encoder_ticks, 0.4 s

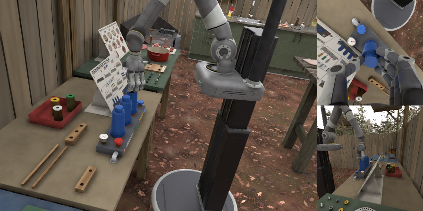R joints 15 29 3 124 -12 32 -133, 486 -91 210, 0 0 -100, -44 90 0, 37, tips 0 -28 175, 30 25 177, 0 32 178, -30 25 177. Torso joints 931. Base. Camera 476 1195 813, -10 -87 -48, -99 5 12
2217,2375,2084,3458,1916,2412,531,37,0,-28,175,30,25,177,0,32,178,-30,25,177,931,0,0,2048

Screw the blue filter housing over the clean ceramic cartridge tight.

2086,2378,1936,3460,2073,2414,963,21,0,-20,173,30,22,177,0,21,176,-30,21,177,932,0,0,2048
